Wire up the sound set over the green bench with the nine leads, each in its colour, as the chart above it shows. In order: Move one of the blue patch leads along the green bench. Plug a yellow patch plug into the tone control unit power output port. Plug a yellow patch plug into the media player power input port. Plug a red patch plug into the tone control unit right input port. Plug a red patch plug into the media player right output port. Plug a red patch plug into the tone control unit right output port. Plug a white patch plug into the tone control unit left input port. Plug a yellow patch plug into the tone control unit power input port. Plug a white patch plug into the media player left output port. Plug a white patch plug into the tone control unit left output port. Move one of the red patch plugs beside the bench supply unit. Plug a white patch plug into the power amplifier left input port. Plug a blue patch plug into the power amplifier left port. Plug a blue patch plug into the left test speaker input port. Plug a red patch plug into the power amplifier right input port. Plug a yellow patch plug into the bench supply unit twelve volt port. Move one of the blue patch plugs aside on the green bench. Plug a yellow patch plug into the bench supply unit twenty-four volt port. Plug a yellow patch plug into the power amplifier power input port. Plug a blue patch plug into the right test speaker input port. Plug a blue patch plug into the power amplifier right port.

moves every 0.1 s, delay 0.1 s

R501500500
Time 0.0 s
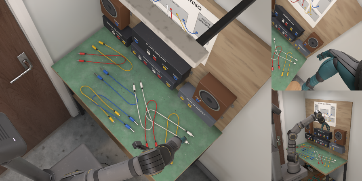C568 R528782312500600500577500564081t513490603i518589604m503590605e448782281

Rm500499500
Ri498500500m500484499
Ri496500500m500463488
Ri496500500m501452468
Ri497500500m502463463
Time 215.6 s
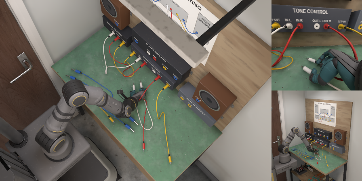C568 R501896415482573566596500526010t515524590i514555591m505536562e439799371

R518500505
R511499503
R507499501e501504504
hold
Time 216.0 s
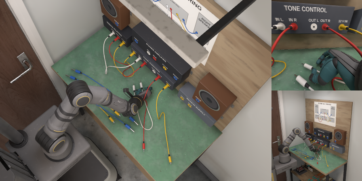C568 R507896417482573566596500526010t515524590i514555591m505536562e443802372

R502500500
hold
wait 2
R500500500
R499504502
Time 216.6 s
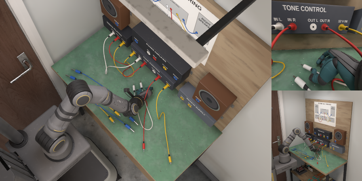C568 R508896417482573566597500526010t515524590i514555591m505536562e443803373

R498509505
R498512505
R499511504
R500507502
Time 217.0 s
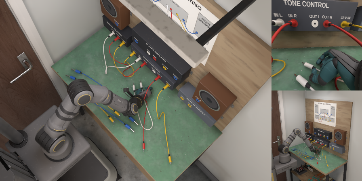C568 R508899418482573566596500526010t515524590i514555591m505536562e443805374

hold
hold
Rt499503501i500498501
Rt499505500i500496501
hold
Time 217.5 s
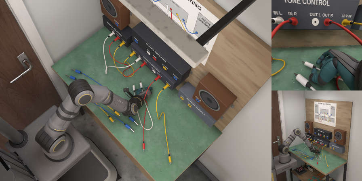C568 R508900418482573566597500526009t515524591i515555591m505536562e444806375

Ri501495500
Rt500502500i501495500
Ri501495500
Rt499496500i500495500
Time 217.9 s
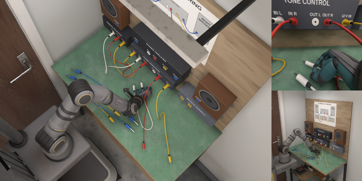C568 R508900418482573566597500526002t515528590i516549592m505536562e444806375

Ri500495500
Ri500495500
Ri501496500
Ri501496500
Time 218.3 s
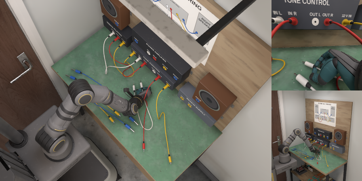C568 R508900419482573566597500526002t515526590i516544591m505536562e444806375

Ri500499500
Rt500506498i501495496m500500499
Rt501514495i502488491m500500497
R500500499t501518492i503485488
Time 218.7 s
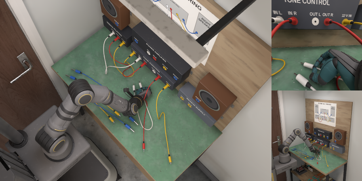C568 R508900418482573566597500526000t515526589i517542591m505537562e444806375

R501497499t502518491i503484488m500500497
R500493498t502518490i504484487m500500497
R496489496t502517491i503485488
R490488493t502513494i503488491m500500497
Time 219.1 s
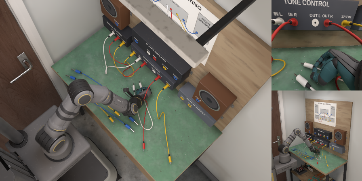C568 R507899418482573566597500526000t514528590i516541592m506537558e443805374

R482490491t501510496i502491494
R475495490m500500498
R471497490500500500500m500500498
R470497491m500500498
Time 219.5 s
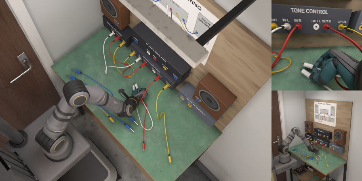C568 R501896415482573566597500526000t514528591i516542592m506537555e440800372

R476490491
R483482492
R492477494t501511495i502490493m500501499
R497477496t501510495
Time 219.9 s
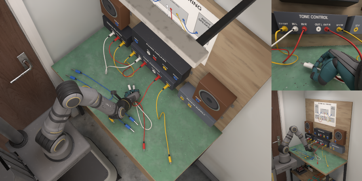C568 R493892412483573566597500526000t514528591i516542592m506537553e435795368

R500484498
hold
hold
hold
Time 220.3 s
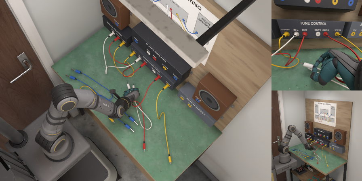C568 R492887411483573566597500526000t514528591i516542592m506538553e431791364

hold
hold
hold
R500500501
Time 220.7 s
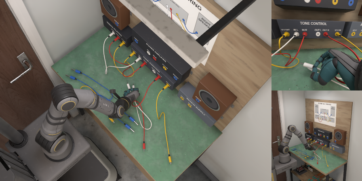C568 R492887411482573566597500526000t514528591i516542592m506538553e431791364

hold
hold
hold
hold
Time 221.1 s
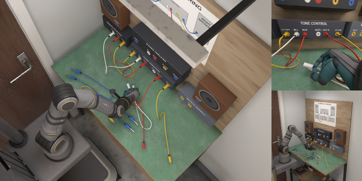C568 R492887412482573566597500526000t514528591i516542592m506538553e431791364

hold
R500490499500504499500
R501481499500507498500
R500476499500511497500
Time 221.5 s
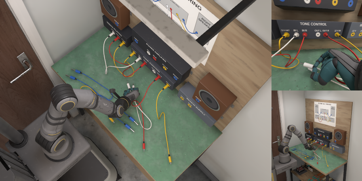C568 R492886412483573566597500525000t514528591i516542592m506538553e430790363

R500478499500514496500
R502481500500517496500
R505484500500519495500
R507488501499520495500
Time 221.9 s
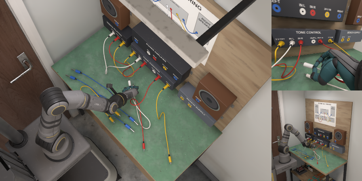C568 R493877411500574568600494506000t514528591i516542592m506538553e423786358

R509491502499521495500t502511495e483500511
R510494502498521495500t502513494i502488491
R511495503498522495500t502514492i503487489
R512495502497522495500t502516491i503485488
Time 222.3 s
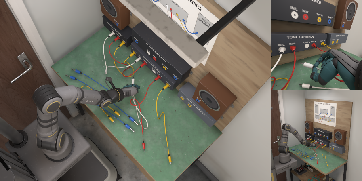C568 R497874412521574564598488482000t514528591i516542592m506538553e417785360

R511495502497522495500t503518489i504484486
R510495502496522495500t503520489i504483485
R510494503496521494500
R509493505496521494500t503519488e468529541
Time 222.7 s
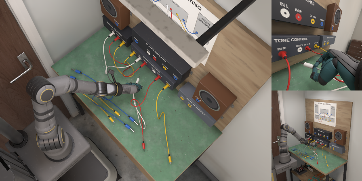C568 R501873412540575553589482458000t514528591i516542592m506538553e409789371

R509493506497521495500t504519488i505482484e485521527
R509495504496521496500
R508498502495521497500t503518489i504483486
R507499502495520498500t502514493i503487490
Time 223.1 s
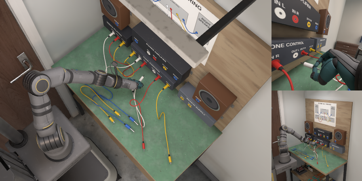C568 R504870414555574540577475441000t514528591i516542592m506538553e402797381

R506499503496518499500t502510495i503490493
R509498505497514499500i502490492
R511498506498509499500
R512500507
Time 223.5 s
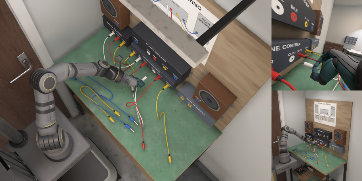C568 R507870414564574521560470426000t514528591i516542592m506538553e406800385

R511501508499502500500
R509500506
R506500504
hold
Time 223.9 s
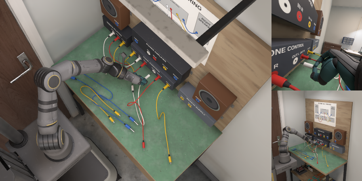C568 R510870417564574519558469424000t514528591i516542592m506538553e410803388

R502500501
hold
hold
hold
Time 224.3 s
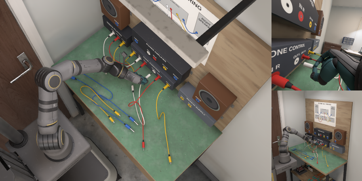C568 R511870417565574519558469425000t514528591i516542592m506538553e410803388

hold
hold
hold
hold
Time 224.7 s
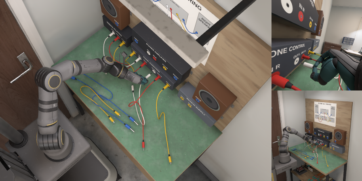C568 R511870417565574519558469425000t514528591i516542592m506538553e410803388

R503499501
R506499503501500500500
R507499504
R507499505
R506499504
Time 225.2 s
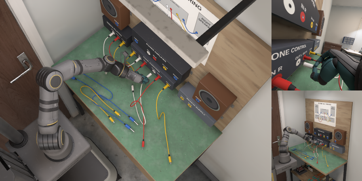C568 R513870419565574519558469424000t514528591i516542592m506538553e411804389

R505500504
R505500504
R505500504
R506500505t502511494i502489492
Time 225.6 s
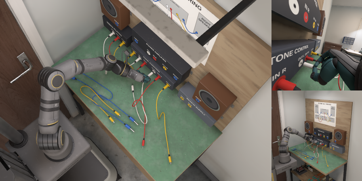C568 R514870420565574519558469424000t514528591i516542592m506538553e413805390

R506501506t502513493i502487490
R507502506t503515492i503486489
R506501506t503517491i503484488
R507501507t504518490i504483486
